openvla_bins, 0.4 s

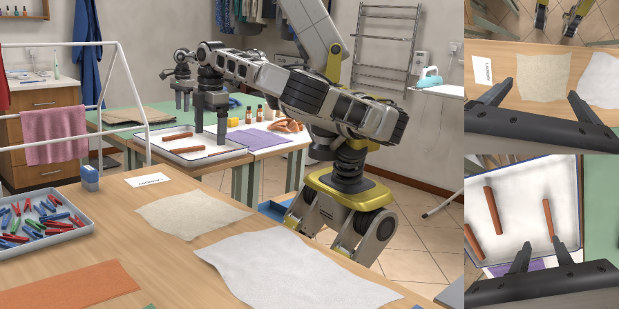R -204 -194 1810, -4 95 32, -67 -26 70, 42. L -59 -53 1159, -4 95 32, 52 29 -80, 110. Base. Camera 549, 4 -95 -32

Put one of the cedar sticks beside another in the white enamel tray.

111 167 153 130 128 128 75 128 128 128 128 128 128 255 128 128 128
